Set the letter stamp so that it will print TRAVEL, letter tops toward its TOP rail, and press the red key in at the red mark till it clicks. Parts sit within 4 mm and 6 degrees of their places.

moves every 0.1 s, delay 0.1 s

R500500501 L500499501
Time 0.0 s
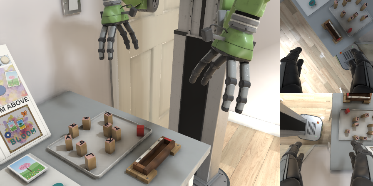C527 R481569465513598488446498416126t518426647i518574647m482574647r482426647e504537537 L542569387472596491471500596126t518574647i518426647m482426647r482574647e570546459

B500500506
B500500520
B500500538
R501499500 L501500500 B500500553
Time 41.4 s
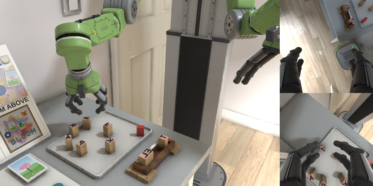C527 R459599424501591541600497505039t518473647i518527647m482528646r482472647e483535472 L574569389475596484447500585126t518574647i518426647m482426647r482574647e583546466

R494507508
R498504504500501501500
R499501502
hold
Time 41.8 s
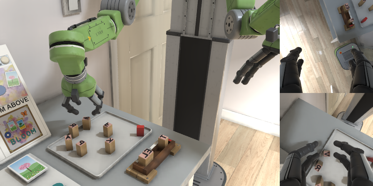C527 R456602426502590544600500495039t518473647i518527647m482528646r482472647e481536471 L574569389475596484447500585126t518574647i518426647m482426647r482574647e583546466

R500500501
hold
R500503501
R501509501500501499500
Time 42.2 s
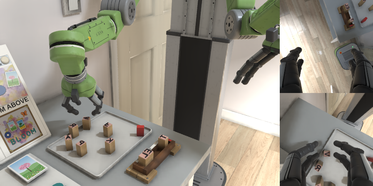C527 R456602426502590544600500495039t518473647i518527647m482528646r482472647e481536471 L574569389475596484447500585126t518574647i518426647m482426647r482574647e583546466

R501514501
R501514501t500501500i500499500
R500511501t500502500m500499500r500501500
R500506501t500511497i500485496m500486496r500514496
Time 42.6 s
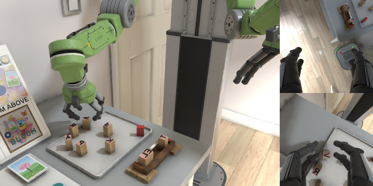C527 R456608426503590544600499494038t518473647i518527647m482528646r482472647e480538470 L574569389475596484447500585126t518574647i518426647m482426647r482574647e583546466

R500503501t500503500i500497500m500498500r500503500
Rt500504500i500496501m500497501r500504501
R500501501t500502501i500498502m500499502r500501502
Rt500504501r500504501
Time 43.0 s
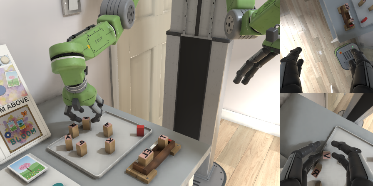C527 R456609426503590544600499494025t518479646i518521647m482522646r482479646e480539470 L574569390475596484447500585126t518574647i518426647m482426647r482574647e583546466

Rt500504500i500496500m500495500r500505500
Ri500496499m500497499r500504499
Rt500509497i500486495m500488496r500513495
Rt500514494i500479491m500480492r500521491
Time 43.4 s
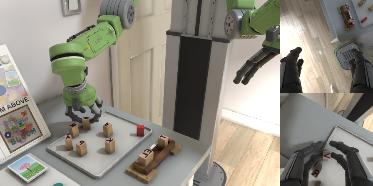C527 R456609426503590544600499494015t518484646i518515646m482518646r482483647e480539470 L574569389475596484447500585126t518574647i518426647m482426647r482574647e583546466

Rt500498500i500503501m500498500r500501500
Rt500493503m500498501r500500501
R500490501m500497501
R501480501500499500500r500502500
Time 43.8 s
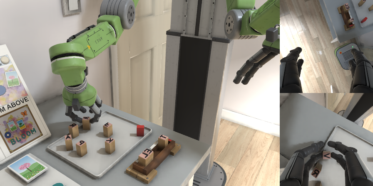C527 R456609426503590544600499494011t518485646i518513646m482518647r482482647e480539470 L574569389475596484447500585126t518574647i518426647m482426647r482574647e583546466

R501470501498496499500m500496499
R503466500497490497500m500496499r500504499
R509469494494480494500
R517477488491471492500m500496499
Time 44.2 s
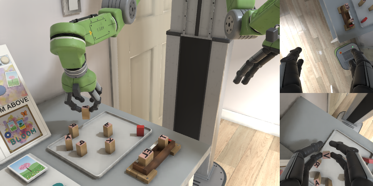C527 R457597426501591540600497504015t518484647i518515646m482517648r482482647e482535473 L574569389475596484447500585126t518574647i518426647m482426647r482574647e583546466

R522487483490466491500m500495498r500505499e513490508 Le500501499
R524492480490464492500r500505498
R525496479490464494500m500495498r500506498
R526499480490464495500m500495498
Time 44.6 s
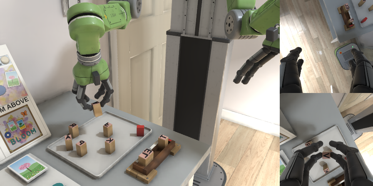C527 R466592418496596526586490551015t518484647i518515646m482517647r482482647e486531476 L574569390475596484447500585126t518574647i518426647m482426647r482574647e583546466

R526499480490463497500r500506498
R525499481491463498500m500494498r500507498
R525499480491463500500
R525500480492463501500
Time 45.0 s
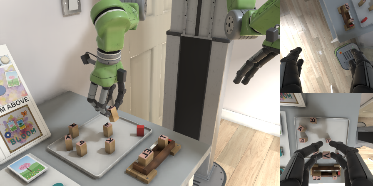C527 R476592409490599510548496588015t518484647i518515646m482517647r482483647e492534479 L574569389475596484447500585126t518574647i518426647m482426647r482574647e583546466

R525500480492463503500
R525500480493463504500m500493497r500508497
R525500480494463506500
R525500480494463508500
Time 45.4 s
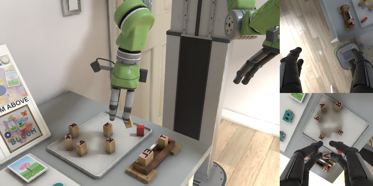C527 R486592399484599493497507600015t518484647i518515646m482517647r482483647e496536481 L574569389475596484447500585126t518574647i518426647m482426647r482574647e583546466

R525501481494464509500r500508497
R525501481495464510500m500492498
R525502480496465512500r500508497
R524503480496466513500
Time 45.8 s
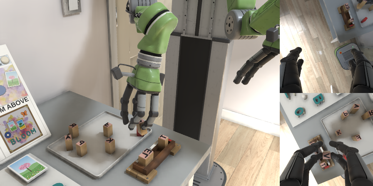C527 R496593390479595477447509584015t518484647i518515646m482517647r482483647e500537481 L574569389475596484447500585126t518574647i518426647m482426647r482574647e583546466

R521507483496471512500m500491497r500509497
R516509487497479509500
R509513493498489505500m500490497
R503515498499496502500
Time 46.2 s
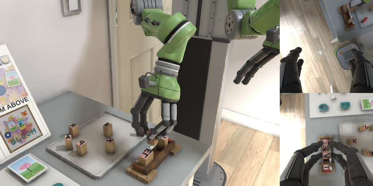C527 R504596383475590465420501559015t518484647i518515646m482517647r482484647e504538480 L575569389475596484447500585126t518574647i518426647m482426647r482574647e583546466

R499513501
R499508501m500489497
R499504502
Rm500489496r500510497
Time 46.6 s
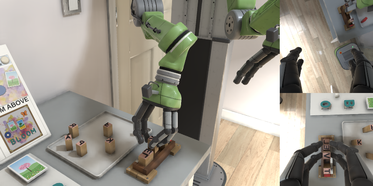C527 R505601382475590464419500558015t518484647i518515646m482517647r482483647e505539480 L574569389475596484447500585126t518574647i518426647m482426647r482574647e583546466

hold
Rm500489496
Rm500489496
Rr500511497
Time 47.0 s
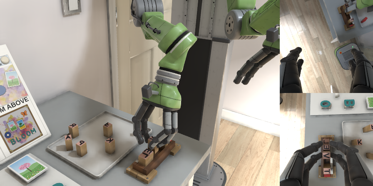C527 R505601382475590464419500558015t518484647i518515646m482516647r482483647e505539480 L575569389475596484447500585126t518574647i518426647m482426647r482574647e583546466

R499501500500499500500
R499503500r500512496
R499505500
R499505500m500488496
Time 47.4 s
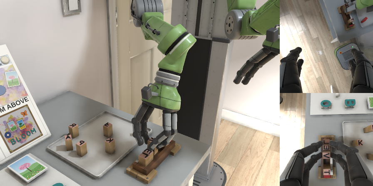C527 R505602382475590464418500558015t518484647i518515646m482516647r482483647e504539480 L575569389475596484447500585126t518574647i518426647m482426647r482574647e583546466

R499507500
R499508501m500488495
R499508501r500513495
R499507500
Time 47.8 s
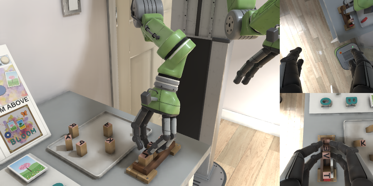C527 R504605382475590464418500558015t518484647i518515646m482516647r482483647e504540479 L575569389475596484447500585126t518574647i518426647m482426647r482574647e583546466

R499505500
hold
Rr500513495
Rm500487495
hold
Rr500514494
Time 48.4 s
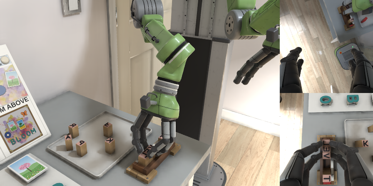C527 R504607381475590464418500558015t518484647i518515646m482516647r482483647e504540479 L575569389475596484447500585126t518574647i518426647m482426647r482574647e583546466

Rt500498500i500503501m500489496r500511495
Rt500492500i500508500m500495496r500505495
Rt500489500i500511500m500501497r500500496
Rm500503497r500498497
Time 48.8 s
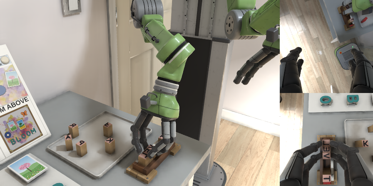C527 R504607381475590464418500558021t518481647i518518647m482517646r482483646e504540479 L575569389475596484447500585126t518574647i518426647m482426647r482574647e583546466

Rm500504499r500496499
Rm500504500r500495500
Rm500506502r500493503
Rm500506503r500494503
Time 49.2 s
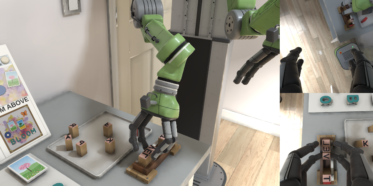C527 R504607381475590464418500558037t518473647i518527647m482521644r482479643e504540479 L575569389475596484447500585126t518574647i518426647m482426647r482574647e583546466

hold
Rr500498501
hold
Re500505500
R500491501
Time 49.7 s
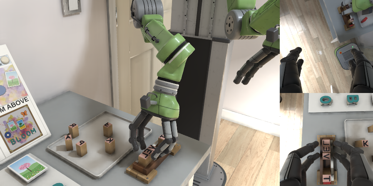C527 R504607381475590464418500558038t518473647i518527647m482527647r482473647e504540479 L575569389475596484447500585126t518574647i518426647m482426647r482574647e583546466

R498481502
R488475504500505501500
R474478508500511502500
R460484510500515503500
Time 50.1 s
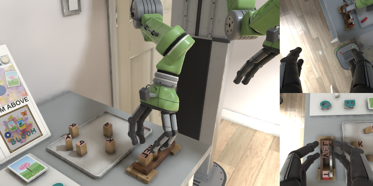C527 R502601382474590465419500559038t518473647i518527647m482527647r482473647e504541480 L575569389475596484447500585126t518574647i518426647m482426647r482574647e583547466

R451492512500517503500
R447499513499518503500
R446500514498518504500
R446501515498518504500
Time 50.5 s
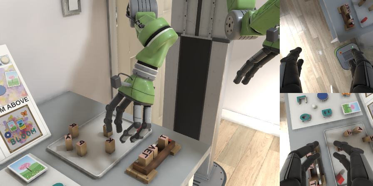C527 R484597386464589471435498576038t518473647i518527647m482527647r482473647e500540481 L574569389475596484447500585126t518574647i518426647m482426647r482574647e583547466

R446501514498517505500
R446502514497517505500
R448503514497517505500
R455505512497514505500
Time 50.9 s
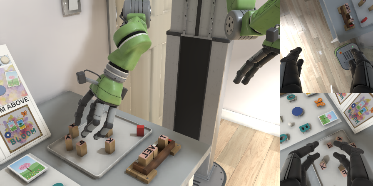C527 R461598392453585478455498589038t518473647i518527647m482527647r482473647e495542483 L574569389475596484447500585126t518574647i518426647m482426647r482574647e583547466

R465507509497511505500
R479509507498506503500
R490507503
R497504502
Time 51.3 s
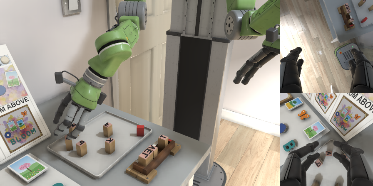C527 R446601396445582484470499595038t518473647i518527647m482527647r482473647e492543482 L574569389475596484447500585126t518574647i518426647m482426647r482574647e583547466

hold
hold
R500505500499500500500
R500511500
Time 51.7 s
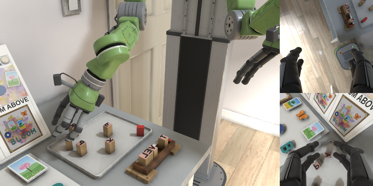C527 R446602396445582483470499595038t518473647i518527647m482527647r482473647e492543483 L574569390475596484447500585126t518574647i518426647m482426647r482574647e583547466

R500513501499499500500
R501511501t500503500i500497500m500497500r500503500
R500508503t500505499i500494499m500493499r500506499
R499504504500500500500t500513496i500481494m500481494r500519494
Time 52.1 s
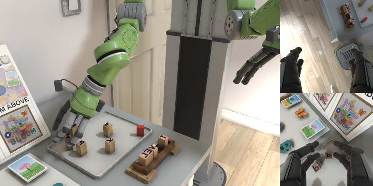C527 R446606396445582482469500595037t518474647i518526647m482526647r482474647e492544483 L574569389475596484447500585126t518574647i518426647m482426647r482574647e583547466

R499501505t500504500i500497500m500496500r500503500
R499501504t500504499i500495499m500495499r500505499
Rt500511496i500485494m500481492r500519493
R499501502t500524488i500467481m500465480r500535481
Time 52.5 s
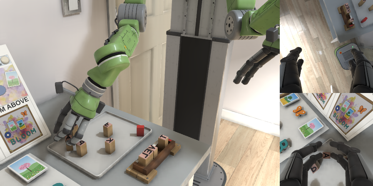C527 R445608397445582482469500595019t518482645i518517645m482518646r482482645e492545484 L574569390475596484447500585126t518574647i518426647m482426647r482574647e583547466

Rt500526485i500465476m500459472r500541473
R500500501t500516491i500478486m500462476r500538476
Rt500509495i500488493m500470484r500530484
Rt500502498i500496498m500478490r500521490
Rt500495501i500505502m500487495r500512495
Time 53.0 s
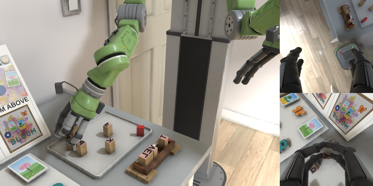C527 R445608397445582482469500595000t518492641i518502639m482516644r482484644e492545484 L574569389475596484447500585126t518574647i518426647m482426647r482574647e583547466

Rt500489504i500514506m500497500r500503500
R500497501t500488504i500517507m500501501r500499501
R500488501t500499500i500502501m500489496r500511496
R500478501t500518492i500477487m500471485r500529485
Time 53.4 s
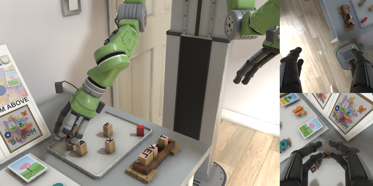C527 R445607397445582482469500595019t518481645i518516645m482517646r482482646e492545484 L574569389475596484447500585126t518574647i518426647m482426647r482574647e583547466

R503466500500498500500t500529484i500461474m500458472r500542472
R510463500500495499500t500522488i500471480r500541473
R527469497501490499500t500513493i500483490m500464478r500536479
R543480494501487499500t500507496i500491495m500471485r500528485
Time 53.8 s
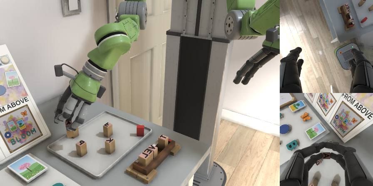C527 R448594397447582479465501594000t518492641i518502638m482515644r482484644e492543486 L574569389475596484447500585126t518574647i518426647m482426647r482574647e583547466

R551490492501485499500t500500499i500499500m500480491r500520491
R553497492501485498500t500494502i500508504m500489496r500511496
R553500492501485499500t500488504i500517507m500499500r500501500
R553501493500485499500t500489504i500516506r500501500
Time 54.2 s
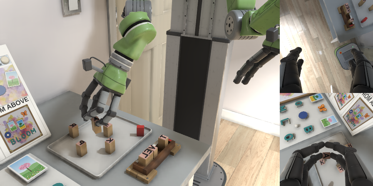C527 R469591393453583470446500584002t518488642i518506641m482516645r482483645e497543489 L575569389475596484447500585126t518574647i518426647m482426647r482574647e583547466

R553500493499484500500t500507497i500491495m500480491r500520491
R553501493499484500500t500524488i500468480m500463478r500537479
R553502493499484500500t500527485i500464476m500459472r500541473
R551504493499485500500t500516491i500479486m500460474r500540475
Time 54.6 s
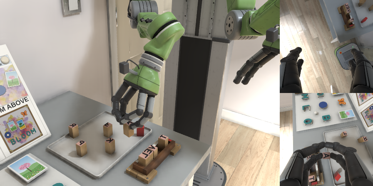C527 R491592389460583460429500570000t518492640i518502637m482516645r482484644e501543490 L574569389475596484447500585126t518574647i518426647m482426647r482574647e583547466

R543507494499488500500t500509495i500488493m500467481r500532482
R531511496499492500500t500503498i500496498m500475488r500524488
R516515499499496500500t500496501i500505503m500484494r500515494
R506515500t500490503i500514506m500494498r500506498
